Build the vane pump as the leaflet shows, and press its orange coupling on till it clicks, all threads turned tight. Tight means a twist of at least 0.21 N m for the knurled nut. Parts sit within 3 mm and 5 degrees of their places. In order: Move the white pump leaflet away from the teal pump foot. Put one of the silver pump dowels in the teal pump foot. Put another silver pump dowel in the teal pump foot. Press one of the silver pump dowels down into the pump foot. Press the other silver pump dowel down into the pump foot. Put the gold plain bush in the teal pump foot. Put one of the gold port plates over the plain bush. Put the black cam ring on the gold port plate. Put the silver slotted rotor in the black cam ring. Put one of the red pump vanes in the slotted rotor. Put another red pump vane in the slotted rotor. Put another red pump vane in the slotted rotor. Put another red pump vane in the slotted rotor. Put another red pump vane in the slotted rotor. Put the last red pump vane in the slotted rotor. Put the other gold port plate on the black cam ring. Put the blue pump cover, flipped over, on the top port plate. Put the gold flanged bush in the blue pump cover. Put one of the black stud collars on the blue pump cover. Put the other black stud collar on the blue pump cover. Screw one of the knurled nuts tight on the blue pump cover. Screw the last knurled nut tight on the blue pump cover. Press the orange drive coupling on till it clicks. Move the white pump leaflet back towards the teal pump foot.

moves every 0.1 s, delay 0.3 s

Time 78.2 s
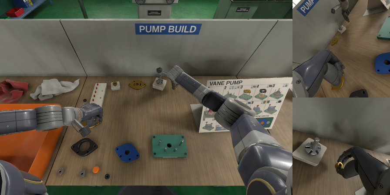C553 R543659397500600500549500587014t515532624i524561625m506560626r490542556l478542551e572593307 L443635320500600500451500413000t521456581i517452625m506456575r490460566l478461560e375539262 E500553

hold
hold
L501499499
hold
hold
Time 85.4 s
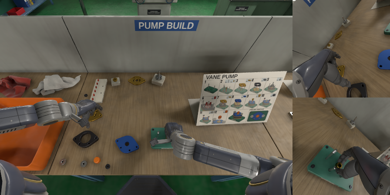C553 R526663314500600500498500600018t515529625i523563625m507561625r490543556l478542550e603607264 L432639329501600500464500407061t515504625i515401626m506456574r490460566l479461560e374544261 E500553

R501466500r500498507l501498505 L473516525501489500500
R501459500 L481518517501492500500
R500457499r500499505l500500502 L489517509
R500460498r500500502l500500502 L496514503501498501500
R500470499r500500502 L500508500
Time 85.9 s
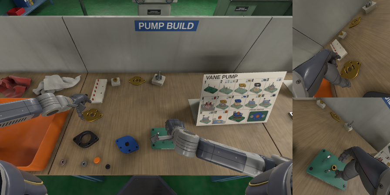C553 R526652314500600500498500600035t515522625i524571625m507572625r490541562l478540555e603606264 L414649345501600500489500401061t515505624i515402626m506456575r490460566l479461560e374551266 E500553

R501479499t500501500
R501489499l501500502 L501499499500500500500
hold
hold
hold
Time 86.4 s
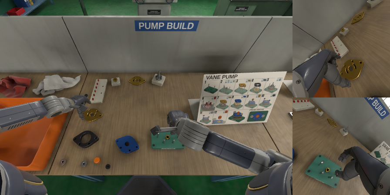C553 R526635314500600500498500600035t515522625i524571625m507572625r490540566l478539558e600608268 L412654347500600501492501400061t515505624i515401626m506456575r490460566l479461560e375559266 E500553

hold
hold
R500500499
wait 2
R501500499
hold
L501503499
L502511500
L503518501
L504522502
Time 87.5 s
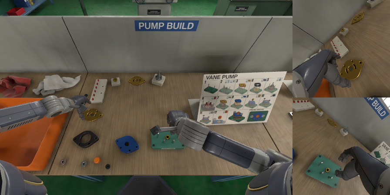C553 R526635314500600500498500600034t515523625i524571625m507572625r490540566l479539559e600608269 L412654347500600501492501400061t515505624i515401626m506456575r490460566l479461560e375559266 E500553

L504522502500501500500
L503518501
L502515500
L501512499
L501508499
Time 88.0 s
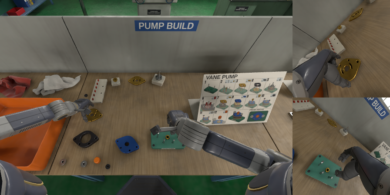C553 R526635314500600500498500600034t515523625i524571625m507572625r490540566l479539559e600608269 L413663348500600500491500400061t515505624i515401626m506456575r490460566l479461560e376568267 E500553

hold
L500500499i500497499
L500500499t500491501i500506501m500500499l500500499
Lt500480502i500517503m500500497r500499498l501500497
L500501499t501471501i501526503r500500497
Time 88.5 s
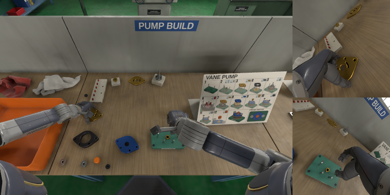C553 R526635314500600500498500600034t515523625i524571625m507572625r490540566l479539559e600608269 L414670349500600501491501400062t515505624i515401626m506456575r490460566l479461560e377574267 E500553

L500502499t501473501i501523502m500500497r500500497l501499497
Li501520502m500500497r500500497
L500503498i501520502m500500497r500500497l500500498
Lm500500497r500500497l500500498
hold
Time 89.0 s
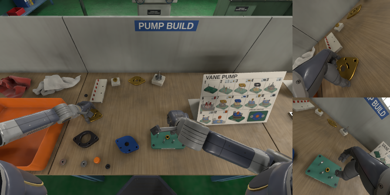C553 R526635314500600500498500600034t515523625i524571625m507572625r490540566l479539559e599608269 L414670349500600501491501400058t515504625i515405627m506456571r490460563l479461556e377574267 E500553

Lt501472501i500521502m500500497r500499497l500499498
hold
Lt501471501m500500497l500499498
Li501521502m500500497r500499499
hold
hold
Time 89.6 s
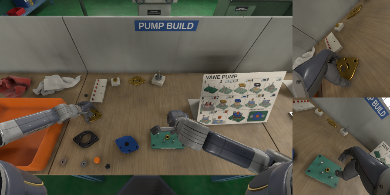C553 R526635315500600500498500600034t515523625i524571625m507572625r490540566l479539559e599608269 L414670349500600501491501400058t515504625i515405627m506456566r490459558l478459553e377574267 E500553

Lm500499499r500499499l500499499
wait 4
L500500498
L500498498
L500498499
hold
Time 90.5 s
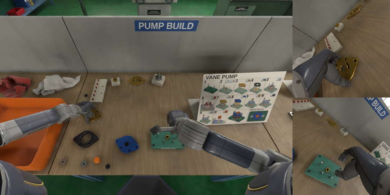C553 R526635315500600500498500600034t515523625i524571625m507572625r490540566l479539559e599608269 L414670349500600501491501400059t515504625i515405627m506455562r490458556l478458551e377574267 E500553

L500499498
L500500498e500497503
L501501498t501469501r499499500e501498505
hold
hold
hold
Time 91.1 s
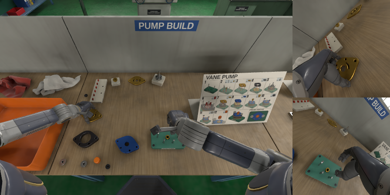C553 R526635314500600500498500600034t515523625i524571625m507572625r490540566l479539559e599608269 L414669348500600501491501400059t515504624i515406627m506455562r490458556l478458551e377574267 E500553

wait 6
L500500499
hold
hold
hold
L501499499
L501497499
L501496499
L501495499
L501493499
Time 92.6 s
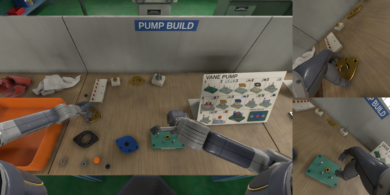C553 R526635314500600500498500600034t515523625i524571625m507572625r490540566l479539559e599608269 L414669348500600501491501400059t515504625i515406627m506455562r490457556l478458551e377573267 E500553

L500492499
L500494500t501478499i501513500
L501492500t502469491i502526491
L501491499t502462488i504535485
L500492499t499500500i501512497m500501512r500503510l501503509
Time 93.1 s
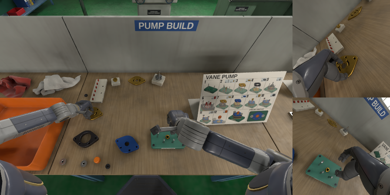C553 R526635315500600500498500600034t515523625i524571625m507572625r490540566l479539559e599608269 L414666348500600501491501400020t516477626i516429629m506455562r490457556l478458551e376571267 E500553

Lt499507503i499499502
Lt499505502i499501501
Li500502500
L500499499t500501500i500500501
L499492498t500510501i499486500
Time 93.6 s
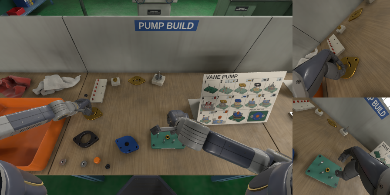C553 R526635314500600500498500600034t515523625i524571625m507572625r490540566l479539559e599608269 L414663348500600501491501400000t515464624i517448625m506456573r490460565l479461559e376567267 E500553

L498483497t500518501i498477500
L497479497500499500500t500523500i499472499
L497481497t500525499i499472499
L498488497t500525500i500475500
Lt500517500i500484500
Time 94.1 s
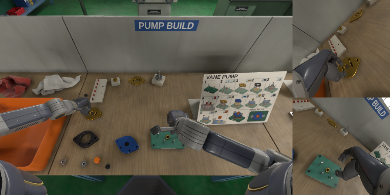C553 R526635314500600500498500600034t515523625i524571625m507572625r490540566l479539559e599608269 L413660348500600501491501400011t515472625i516436626m506456574r490460566l479461560e375564267 E500553

L500499499
hold
hold
L502504501
L503512504
L504518506
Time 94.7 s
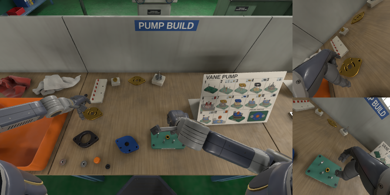C553 R526635314500600500498500600034t515523625i524571625m507572625r490540566l479539559e599608269 L412654347500600500492500400061t515505625i515401626m506456574r490460566l479461560e375559266 E500553

L505522507500499500500
L504521506
L503518503
L502514501501500501500e504514502
L501512500
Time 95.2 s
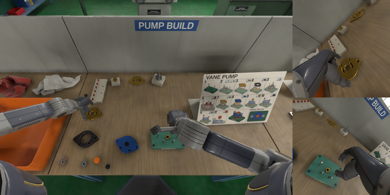C553 R526635314500600500498500600034t515523625i524571625m507572625r490540566l479539559e599608269 L413662350500600500492500400061t515505625i515401626m506456574r490460566l479461560e376567269 E500553

L501508499
hold
hold
Lt500495500i500504500
hold
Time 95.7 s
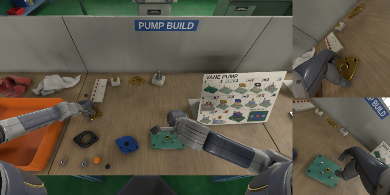C553 R526635314500600500498500600034t515523625i524571625m507572625r490540566l479539559e599608269 L414670351500600501492501400062t515506624i515401626m506456574r490460566l479461560e378574270 E500553

Li500504500
Lt501496501i500502501
L500500499t501486502i501513502m500500498r500500498l500500499
Lt501475502i501523502m500500497r500500497l501500497
Lt501470501i501528501m500500497
Lm500500497r500500497l501499497
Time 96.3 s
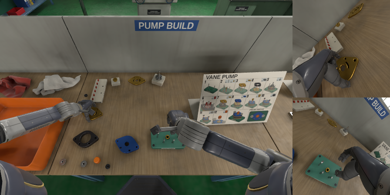C553 R526635314500600500498500600034t515523625i524571625m507572625r490540566l479539559e599608269 L414670351499600501492500400061t514505624i515403625m506456574r490460566l479461560e378574270 E500553

Lm500500497r500500497
Lt502472500m500500497l500500498
Lm500500497r500499497l500500498
hold
Lm500500497r500499497l500499498
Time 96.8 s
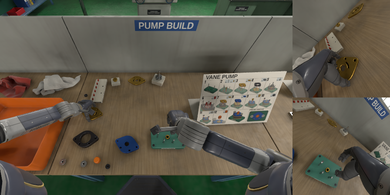C553 R526635314500600500498500600034t515523625i524571625m507572625r490540566l479539559e599608269 L414670351500600500492500400058t514503625i515404626m506456569r490460562l479460556e378574270 E500553

hold
Lm500500497r500499498l500499498
hold
hold
L500500499m500499499r500499499l500499499
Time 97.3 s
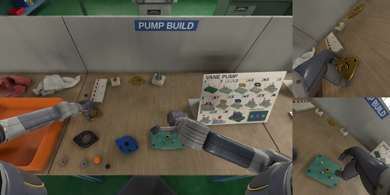C553 R526635314500600500498500600034t515523625i524571625m507572625r490540566l479539559e599608269 L414670351500600501492500400057t514503624i515404626m506456565r490459558l478459553e378574270 E500553

L500499499
L500497499
L500496499
L500494500
L501491500
L501489499
L501489499
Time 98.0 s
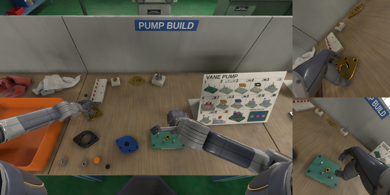C553 R526635314500600500498500600034t515523625i524571625m507572625r490540566l479539559e599608269 L414669351499600500492500400058t515502625i515404626m506455563r490458556l478458551e378573269 E500553

L501488499
L501488499t500472500i502528500r500499500
L500490499
L501491499
L501494499
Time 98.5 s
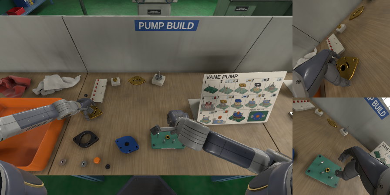C553 R526635314500600500498500600034t515523625i524571625m507572625r490540566l479539559e600608268 L414665351500600501492501400058t515502625i515404626m506455563r490458556l478458551e377570269 E500553

hold
hold
L501493499
L501487499
L501481499
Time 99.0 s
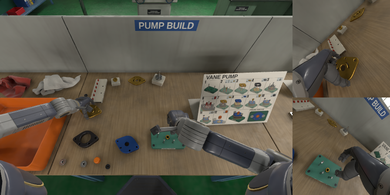C553 R526635314500600500498500600034t515523625i524571625m507572625r490540566l479539559e600608268 L414662351499600501492501400058t515502625i515404626m506455563r490457556l478458551e377568269 E500553

L501477499e499479504
L502473500e500474506
L504470503500502500500e501468509
L509470510500505500500e507464517
L515472518500508500500e515462528
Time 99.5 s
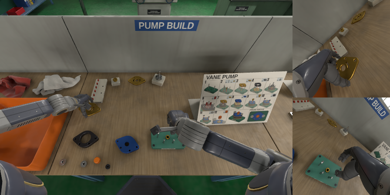C553 R526635314500600500498500600034t515523625i524571625m507572625r490540566l479539559e600608268 L414656351499600501492501400058t514502625i515404626m506455563r490457556l478458551e376562269 E500553

L522477526500512500500e518476531
L526481531500514500500e514499525
L529485530500515500500
L530487525501516500500
L531489520501516499500
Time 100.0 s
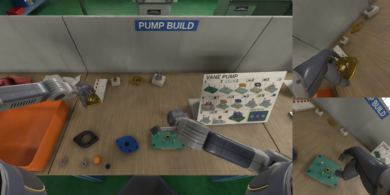C553 R526635314500600500498500600034t515523625i524571625m507572625r490540566l479539559e599608269 L420642359499600501480500402058t514502625i515404626m506455563r490457556l478458551e381545279 E500553

L531490516501516500500
L531492513501516500500
L531494510501515500500e513516515
L529496505500515500500e514515515
L528497501500516500500e513513513
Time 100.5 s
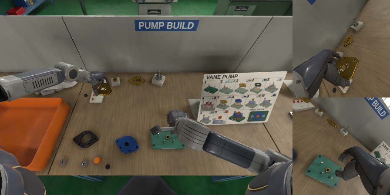C553 R526634314500600500498500600034t515523625i524571625m507572625r490540566l479539559e599608268 L434637373500600501455501411058t514502625i515404626m506455563r490457556l478458551e386554289 E500553

L527499499501516500500e513514512
L527500497501516500500e514515512
L526501495500515500500e514513511
L525502493500515500500t502472500e513511509
L524503491501516500500e513511509
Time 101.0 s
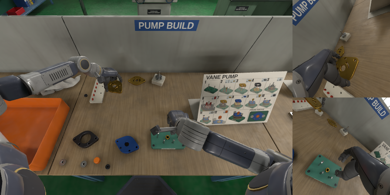C553 R526635314500600500498500600034t515523625i524571625m507572625r490540566l479539559e599608268 L452635377500600501428501431058t514502625i515404626m506455563r490457556l478458551e393563296 E500553

L524503490501516499500e514510510
L523504488500515499500
L523504487500515500500
L523505486500516500500
L523506485500516500500
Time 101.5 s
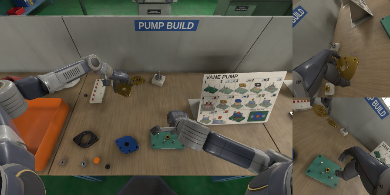C553 R526635314500600500498500600034t515523625i524571625m507572625r490540566l479539559e599608268 L466638374501600501410502456058t515502625i515404626m506455563r490457556l478458551e400569301 E500553

L522508484500515500500
L520512485500514500500e517509508
L516520488500511500500e517511506
L511528491500508500500e516515503
L505528495e514517501
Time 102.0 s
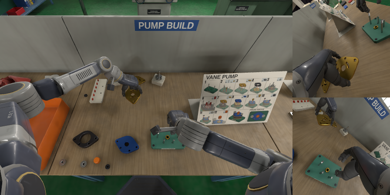C553 R526635314500600500498500600034t515523625i524571625m507572625r490540566l479539559e599608268 L478643367502600501401502484058t515502625i515405626m506455563r490457556l478458551e407575305 E500553

L501525498e511515500
L500521499501500500500e510512500
L500517498e509510501
L500511499
L500507499
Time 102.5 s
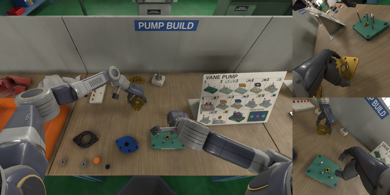C553 R526635314500600500498500600034t515523625i524571625m507572625r490540566l479539559e599608268 L484656363502600500400502497058t515502625i515405626m506455563r490457556l478458551e414582306 E500553

L500502499500500500500
hold
hold
hold
hold
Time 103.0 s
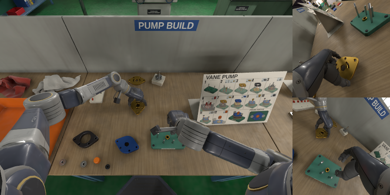C553 R526635314500600500498500600034t515523625i524571625m507572625r490540566l479539559e599608268 L484665363502600501400502497058t515502625i515405626m506455563r490457556l478458551e417586306 E500553

L499497499
L499496499
hold
hold
hold
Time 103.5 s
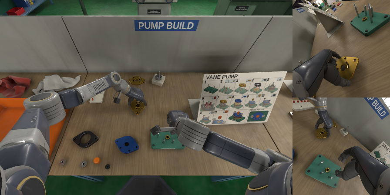C553 R526635314500600500498500600034t515523625i524571625m507572625r490540566l479539559e599608268 L484664363502600501400502497058t515502625i515405626m506455563r490457556l478458551e417586306 E500553

L500502498
L500505498
L500506498
L499506499
L500506498
L500505498
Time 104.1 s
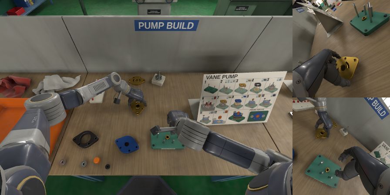C553 R526635314500600500498500600034t515523625i524571625m507572625r490540566l479539559e599608268 L484666363502600501400502497058t515502625i515405626m506455563r490457556l478458551e417587305 E500553

L500502499
L500499499
hold
hold
Rt500499500i500502501m499499500
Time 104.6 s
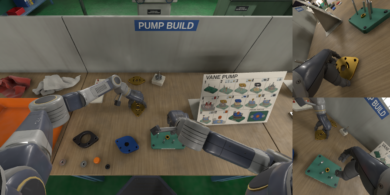C553 R526635314500600500498500600034t515523625i524571625m507572625r490540566l479539559e599608268 L484669363502600501400502497058t515503625i515405626m506455563r490457556l478458551e419589305 E500553

Rt500492501i499510502m499490494
Rt500480501i496522501m498476477
Rt499471499i493528498m499476462
Rt500474497i494522496m502486463
Ri496511497m501495478
Rm500498491
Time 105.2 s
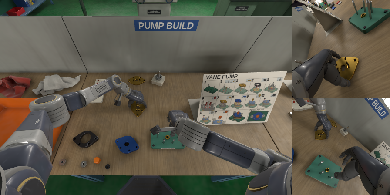C553 R526635314500600500498500600042t515513626i522583627m504558616r490540566l479539559e599608268 L484670363501600501400501497058t515503625i515405626m506455563r490457556l478458551e419589305 E500553

Rm500499494
Rm500500496
hold
R500494499t500505501i500494501 L499500499t500486501i500514501
R499483499500499500500 Lt501500500i500501500
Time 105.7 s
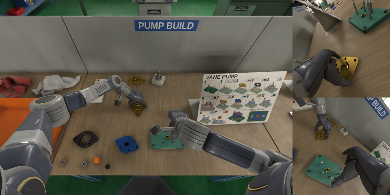C553 R526635314500600500498500600072t515488623i516605624m506543576r490540566l479539559e599608268 L484670363501600501400501497058t515503625i515405626m506455563r490457556l478458551e419589305 E500553

R495477504500495500500t500506501 Lt500502500i500499500
R489478513500489500500 Lt500503500i500498500
R483488521500482500500 Li500498500
R478503527500476500500 L500499499
R476513530501473500500e505486515 L500494498t500501500
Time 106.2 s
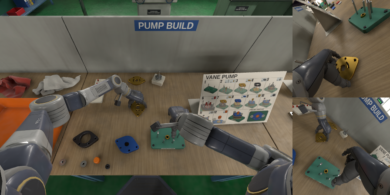C553 R525628316500600500493500600062t515494624i516599625m506543575r490540566l479539559e597608272 L483670363501600501400501497061t515505624i515402625m506455563r490457556l478458551e419589305 E500553

R475516531501472501500e504484518 L498484497
R475516531500472501500 L492475493m500501503r500502502l501501502
R475516531500472500500 L484470486i500499500m500502507r500503504l500501503e471482494
R475516531501472501500i499500501 L475466478m500502507r500503504l500501503
R475517531501471501500 L467465471m500500506r500501506l501502505
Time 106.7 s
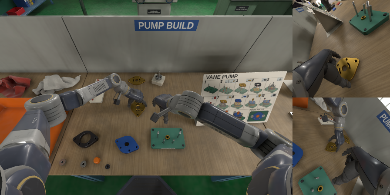C553 R512631331500600499448501585062t515495624i516599625m506543575r490540566l479539559e597601282 L483665363502600501400502497064t515507624i515401625m506455563r490457556l478458551e417588305 E500553

R476517532501472501500 L463465468m500499505l501501503
R476517532501472501500 L463466468l500500503e461479471
R476517532501472501500i500499500 L467470470m500500502r500500502l500500502e468480472
R478516531501473500500 L472474475r500500502e476485475
R480516527500477500500 L478479481e483489480
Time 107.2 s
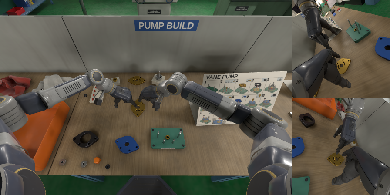C553 R498640349500600500411500546062t515495624i515599626m506543575r490540566l479539559e590593297 L467646349502600502400502497064t515507624i515399625m506456573r490460564l479460557e395578294 E500553

R484518522500481501500 L485485486l500500501
R489519514501486501500 L492491491
R496519506 L497496496
R501514501501498500500 Ll501501501
R502506499
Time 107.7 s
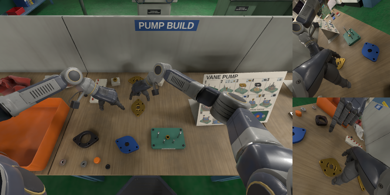C553 R487648363500600499400500506061t515495624i515598626m506543575r490540566l479539559e567589310 L455636338502600501400502497064t515507624i515399625m506456574r490460566l478460559e382569280 E500553

hold
L501499499
hold
hold
hold
R502498499 L502500499
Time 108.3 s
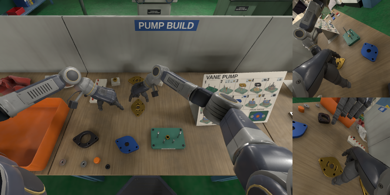C553 R485654365499600500400499500061t515495624i515599626m506543575r490540566l479539559e562591311 L454635337502600501400502497064t515507624i515399625m506456574r490460566l479461560e382569279 E500553

hold
hold
hold
R500507498
R499515497500499500500
R498521496
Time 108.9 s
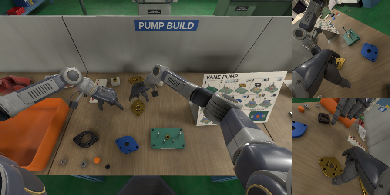C553 R486654365499600500400499500061t515495624i515599626m506543575r490540566l479539559e562591311 L454635337502600501400502497064t515507624i515399625m506456574r490460566l479461560e382569279 E500553

R497523496500499500500
R498521496
R499517497
R500514498
R501510499
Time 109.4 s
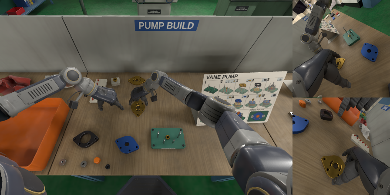C553 R484664364500600500400500498061t515495624i515599626m506543575r490540566l479539559e558594309 L454635337502600501400502497064t515507624i515399625m506456574r490460566l479461560e382569279 E500553

R501505499
hold
R502501498
hold
hold
